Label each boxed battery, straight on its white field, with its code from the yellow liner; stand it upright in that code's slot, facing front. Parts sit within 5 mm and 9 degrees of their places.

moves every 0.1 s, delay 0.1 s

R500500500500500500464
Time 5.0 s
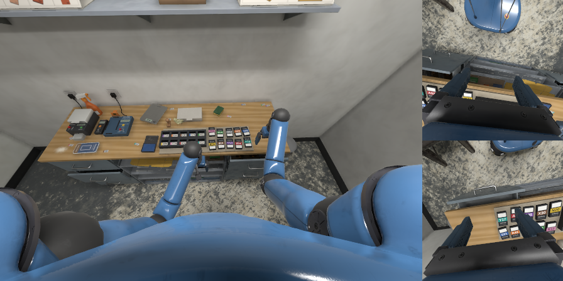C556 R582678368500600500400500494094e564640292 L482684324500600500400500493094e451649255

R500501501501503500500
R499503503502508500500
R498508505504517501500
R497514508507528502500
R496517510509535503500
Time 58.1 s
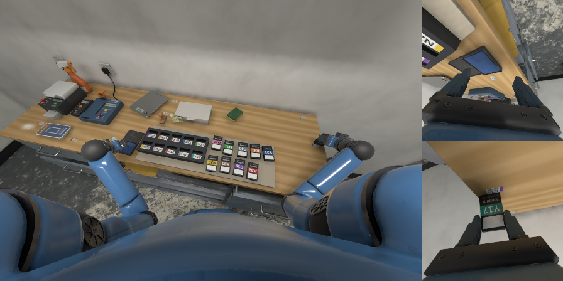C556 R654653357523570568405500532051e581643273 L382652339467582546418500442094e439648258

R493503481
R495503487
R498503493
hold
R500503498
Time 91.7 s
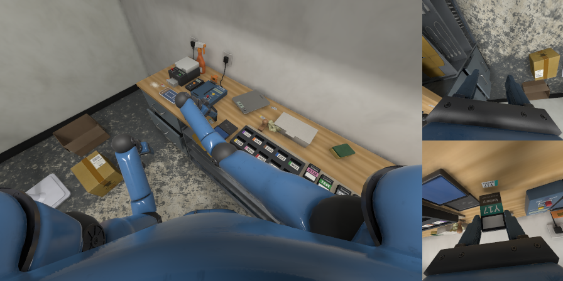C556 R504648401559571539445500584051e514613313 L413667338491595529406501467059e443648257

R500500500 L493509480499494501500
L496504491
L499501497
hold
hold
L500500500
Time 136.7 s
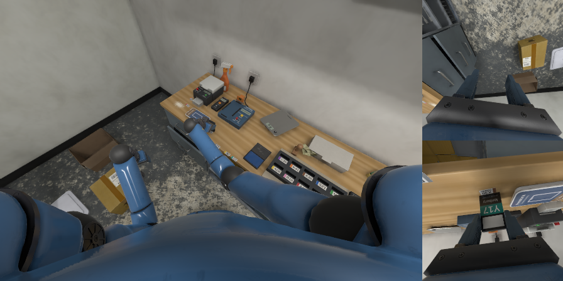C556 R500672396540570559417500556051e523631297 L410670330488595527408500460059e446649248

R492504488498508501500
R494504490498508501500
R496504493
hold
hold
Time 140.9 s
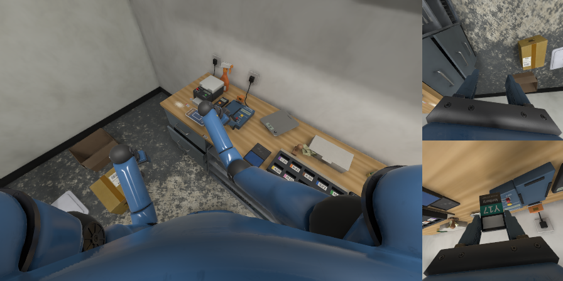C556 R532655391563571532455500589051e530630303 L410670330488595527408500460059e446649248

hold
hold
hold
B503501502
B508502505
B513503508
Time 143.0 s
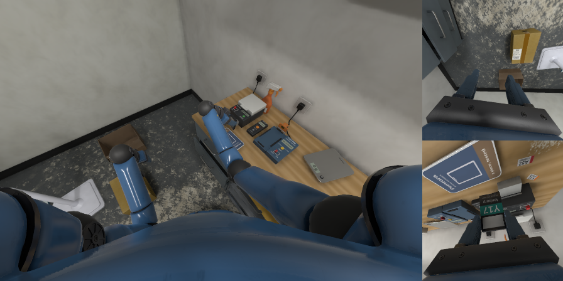C556 R532655391563571531456500590051e530630302 L410670330488595527408500460059e446649248

B515505511
B510503507
B505501503
hold
hold
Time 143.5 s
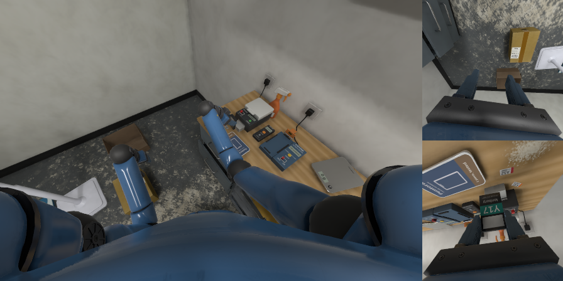C556 R532655391564571531456500590051e530630302 L410670330488595527408500460059e447649248

hold
hold
hold
R498501508
R496502517
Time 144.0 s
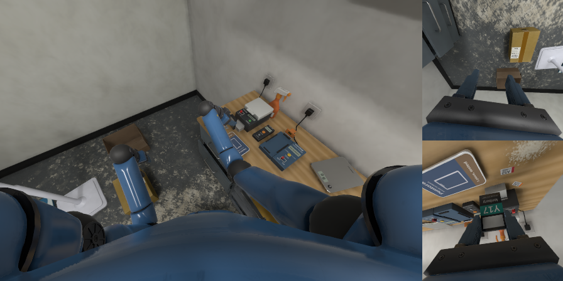C556 R532655392563571532455500590051e530630303 L410670330488595527408500460059e447649248

R493504528
R491508535
R493517527
R496524514500499501500
R498520505
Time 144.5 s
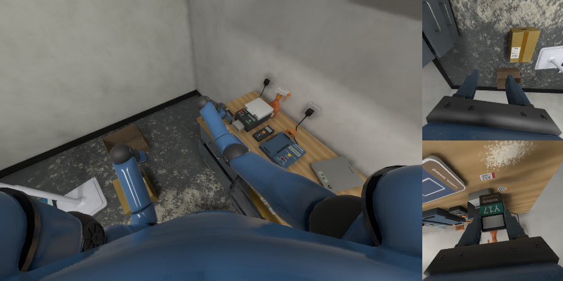C556 R529661406564570531456500590051e526618314 L410670330488595527408500460059e447649248

R499512501
R500506499
hold
hold
hold
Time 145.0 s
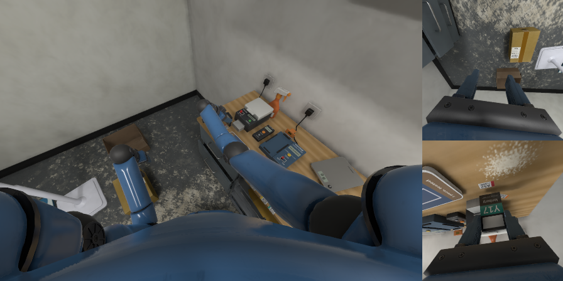C556 R528666407563571532455500589051e525616316 L410670330488595527408500460059e446649248

R502502500
R503505500
R503508500
R503510500
R502509500
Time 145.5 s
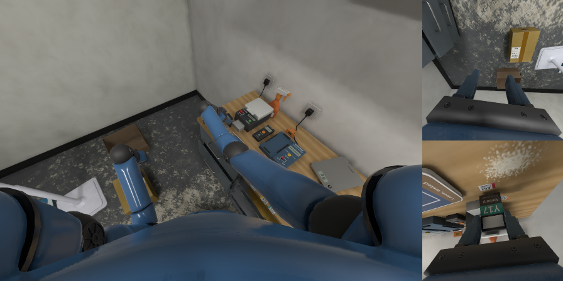C556 R529669407563571532455500589051e526616316 L410670330488595527408500460059e446649248

R500507500
hold
R500503499
R499503499
R498503499
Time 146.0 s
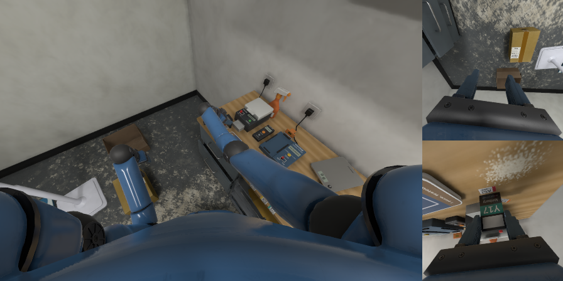C556 R530672407563571532455500589051e526616317 L410670330488595527408500460059e446649248

R497503498
R497503498
R497503498
R496503497
R495503497
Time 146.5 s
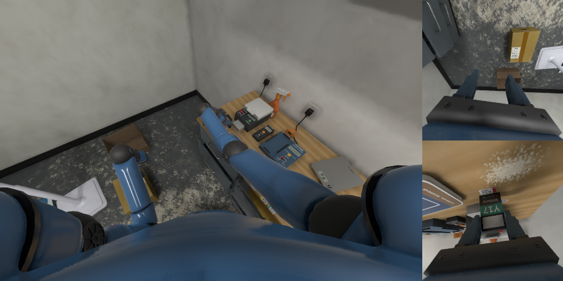C556 R529672407564570532455500589051e525615317 L410670330488595527408500460059e446649248

R494503496
R491503495
R487503493500499501500
R482503490
R478503488
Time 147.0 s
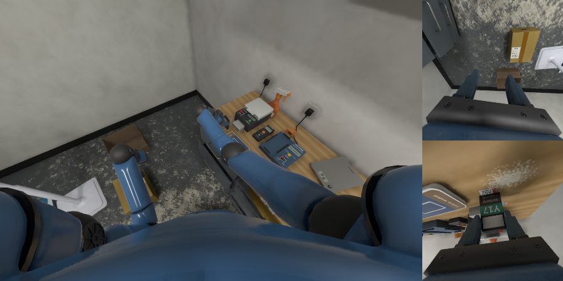C556 R524671404563570533454500589051e523616315 L410670330488595527408500460059e446649248

R476503488499500501500
R475503488499499501500
R477503487499495501500
R479503488499492501500
R484503490499492501500
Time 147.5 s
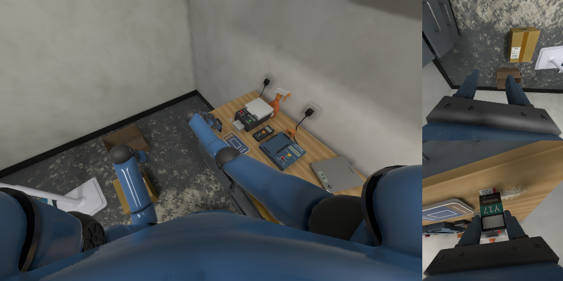C556 R511671397562570536450500586051e518618311 L410670330488595527408500460059e447649248

R489503493499494501500
R494503496499496501500
hold
hold
R499503499
R497503498
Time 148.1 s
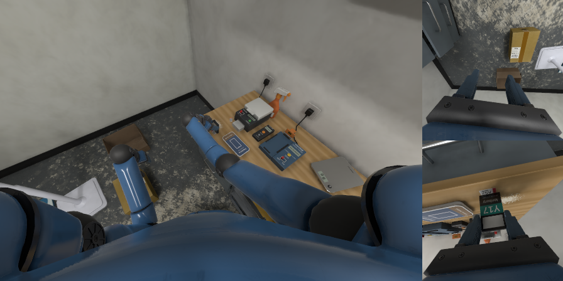C556 R507672395559570541443500582051e518622306 L410670330488595527408500460059e446649248

R493503496
R491503493
R490503492499501501500
R490503493
R492503494
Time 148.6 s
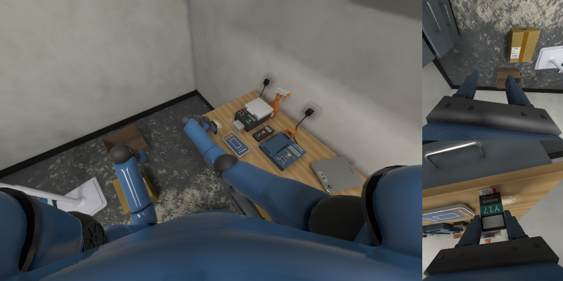C556 R504672393559570541443500582051e516622305 L410670330488595527408500460059e446649248

R495503496
R497503497
hold
hold
R499503499
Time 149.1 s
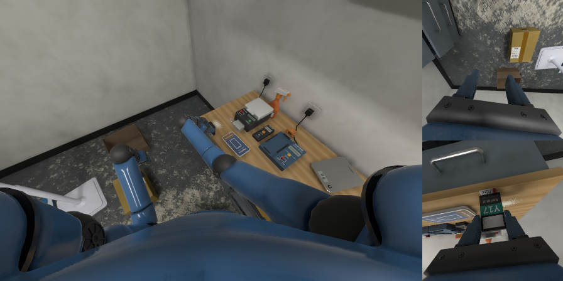C556 R501672391559570540444500583051e515621305 L410670330488595527408500460059e446649248

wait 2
R500503499
R501503500
R502503501
R503502501
R504500502
R504496502
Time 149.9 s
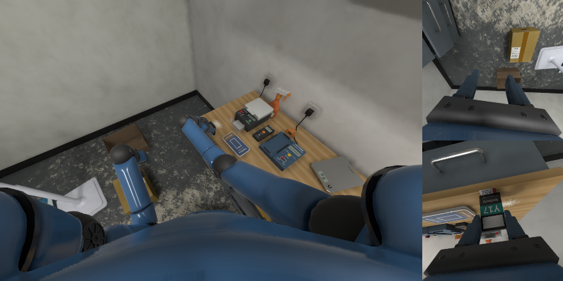C556 R502672392558571540444500583051e516621305 L410670330488595527408500460059e447649248

R503490502
R502486501
R501490500
hold
hold
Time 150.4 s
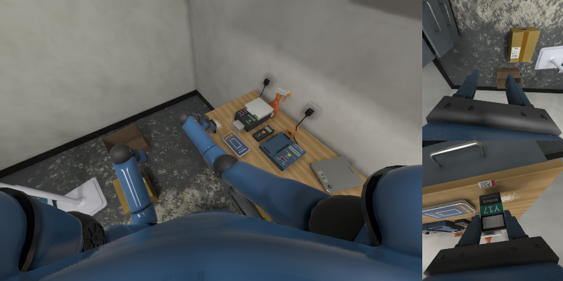C556 R503667392558571540444500583051e516622305 L410670330488595527408500460059e446649248

hold
B502501500
B507504500
B515508501
B523511501
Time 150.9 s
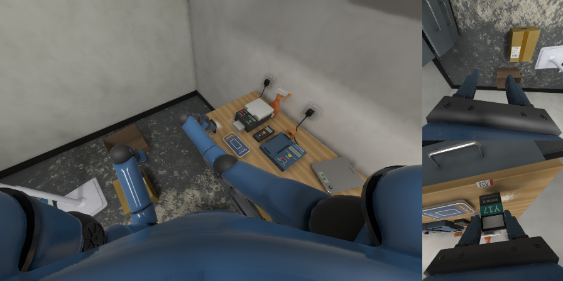C556 R503667393558571540444500583051e516622305 L410670330488595528408500460059e446649248

B528514501
B531515502
B531515502
B528514501
B522512501
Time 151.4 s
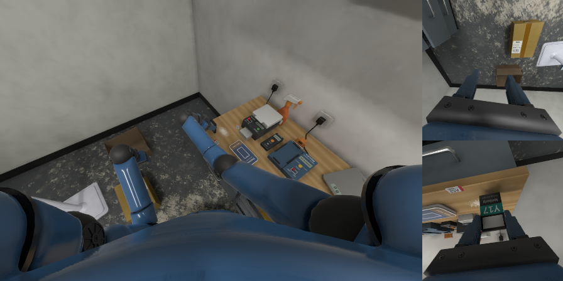C556 R503668392559571539444500583051e518622302 L410671329488596527408500460059e448649246

B516508501
B508504501
hold
hold
hold
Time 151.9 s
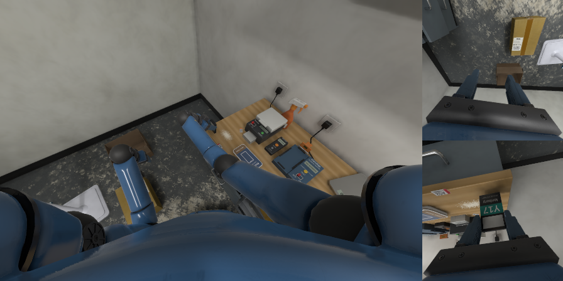C556 R503668392559571539444500583051e517622304 L410671329488596527408500460059e447649247

hold
hold
hold
hold
R500499499
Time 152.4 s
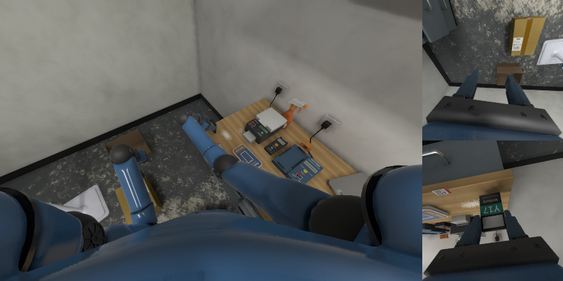C556 R503667392559571540444500583051e517622304 L410670330488595527408500460059e447649248

hold
hold
R507500502
R516500505500499500500
R528500509500498500500
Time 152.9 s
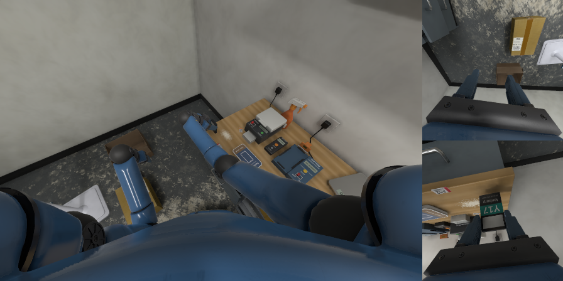C556 R505667393558571540444500583051e517622305 L410670330488595527408500460059e447649248

R539499512500498500500
R546499514500497500500
R548499515500497500500
R549500516501497500500
R548500516501497500500
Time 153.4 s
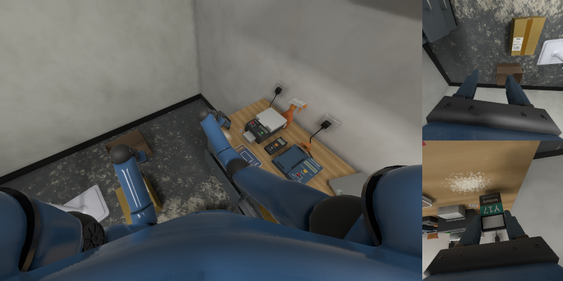C556 R528667400556571542440500580051e529629304 L410670330488595527408500460059e446649248

R546499514
R542499513500498499500
R531499510500498499500
R519500506
R509499502
